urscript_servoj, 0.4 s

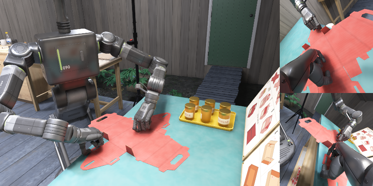R joints 53 30 -55 78 100 -75 -72, 462 -70 3, -5 20 -98, -24 95 21, 21, tips 17 21 108, 17 70 108, 6 44 75, -10 40 66, -21 39 60. L joints 54 46 -60 96 81 -67 -36, 461 173 0, -3 11 -99, -26 96 12, 18, tips 17 -24 106, 17 -70 108, 6 -43 74, -10 -40 66, -21 -39 60. Torso joints 268. Base. Camera 1172 -269 554, -78 48 -40, 54 84 -5
servoj([0.9306, 0.5220, -0.9615, 1.3667, 1.7502, -1.3143, -1.2633]) # right
rq_move(200) # right
set_thumb([0.017, 0.021, 0.108]) # right
set_index([0.017, 0.070, 0.108]) # right
set_middle([0.006, 0.044, 0.075]) # right
set_ring([-0.010, 0.040, 0.066]) # right
set_little([-0.021, 0.039, 0.060]) # right
servoj([0.9420, 0.7994, -1.0397, 1.6770, 1.4116, -1.1720, -0.6258]) # left
rq_move(208) # left
set_thumb([0.017, -0.024, 0.106]) # left
set_index([0.017, -0.070, 0.108]) # left
set_middle([0.006, -0.043, 0.074]) # left
set_ring([-0.010, -0.040, 0.066]) # left
set_little([-0.021, -0.039, 0.060]) # left
set_torso([0.268])
set_base([0.000, 0.000, 0.0000])

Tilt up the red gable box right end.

servoj([0.8925, 0.5251, -0.8832, 1.3198, 1.9387, -1.3357, -1.3737]) # right
rq_move(239) # right
set_thumb([0.017, 0.026, 0.106]) # right
set_index([0.016, 0.070, 0.108]) # right
set_ring([-0.010, 0.040, 0.065]) # right
servoj([0.9391, 0.7871, -1.0560, 1.6635, 1.3901, -1.1742, -0.6183]) # left
rq_move(188) # left
set_index([0.014, -0.085, 0.113]) # left
set_middle([0.007, -0.043, 0.074]) # left
set_ring([-0.010, -0.040, 0.065]) # left
set_little([-0.022, -0.039, 0.060]) # left
set_base([0.000, 0.000, 0.0004])
